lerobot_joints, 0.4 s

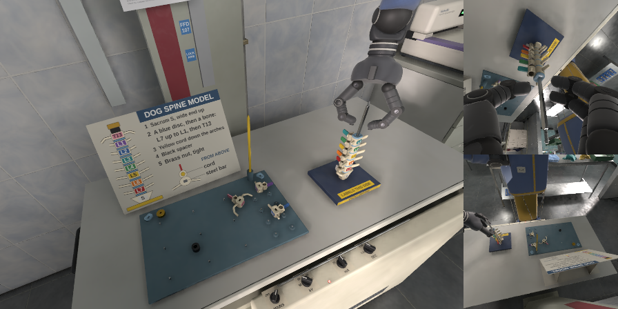R joints 133 58 -130 117 -73 40 -57, 589 -339 221, -25 29 -92, -91 -41 12, 32, tips 0 -28 158, 15 27 160, -15 27 160. Torso joints 654. Base. Camera 264 183 616, 69 -27 -67, -44 -89 -9
{"j1.pos": 133.2, "j2.pos": 57.9, "j3.pos": -129.7, "j4.pos": 116.8, "j5.pos": -73.3, "j6.pos": 40.1, "j7.pos": -57.1, "grip.pos": 21, "thumb_x.pos": 0.0, "thumb_y.pos": -28.0, "thumb_z.pos": 158.3, "index_x.pos": 15.2, "index_y.pos": 26.5, "index_z.pos": 160.3, "middle_x.pos": -15.2, "middle_y.pos": 26.8, "middle_z.pos": 159.9, "t1.pos": 653.9, "forward.pos": 0.0, "left.pos": 0.0, "turn_left.pos": 0.0}

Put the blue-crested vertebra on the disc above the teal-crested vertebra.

{"j1.pos": 136.5, "j2.pos": 57.6, "j3.pos": -130.0, "j4.pos": 118.4, "j5.pos": -76.8, "j6.pos": 33.2, "j7.pos": -57.2, "grip.pos": 21, "thumb_x.pos": 0.0, "thumb_y.pos": -28.4, "thumb_z.pos": 158.6, "index_x.pos": 15.2, "index_y.pos": 27.3, "index_z.pos": 160.4, "middle_x.pos": -15.2, "middle_y.pos": 27.1, "middle_z.pos": 159.6, "t1.pos": 653.9, "forward.pos": 0.0, "left.pos": 0.0, "turn_left.pos": 0.0}
